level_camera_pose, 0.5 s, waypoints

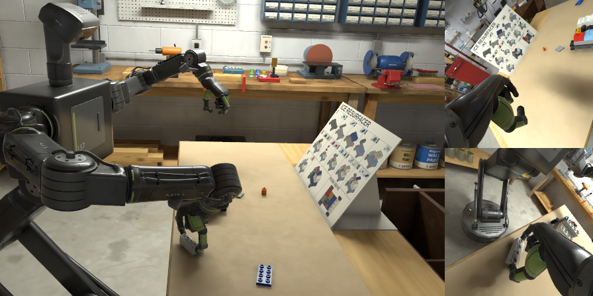R -51 534 832, 1 100 0, -56 0 83, 38, tips 16 10 117, 15 82 115, 6 43 69, -10 40 61, -21 40 55. L -8 379 1443, 0 100 0, -88 0 48, 12, tips 17 -28 107, 17 -66 108, 7 -44 74, -10 -40 66, -22 -39 59. Base. Camera 563, 2 33 94, 100 -5 0
R487633458501600500444500583038t500500500i500500500m500500500r500500500l500500500 L498595611500600500412500548012t500500500i500500500m500500500r500500500l500500500 B500500500

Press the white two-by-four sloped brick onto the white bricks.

R487630458501600500444500583023t501523496i503479495m500500496r500500497l500500497 Lt501501501
